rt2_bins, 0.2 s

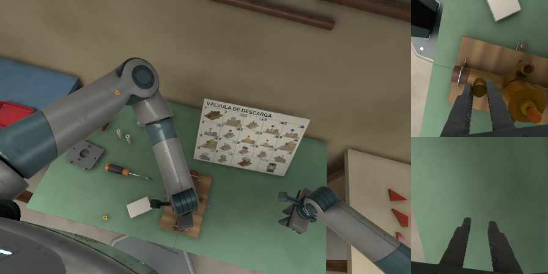R 427 -435 148, 0 0 -100, 99 -12 0, 31. L 304 -86 94, 0 0 -100, 86 51 0, 24. Base. Camera 165 -131 1037, 45 8 -89, 36 -93 10

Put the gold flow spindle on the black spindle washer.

0 128 128 128 128 128 128 194 128 128 128 128 128 102 253 128 128 128
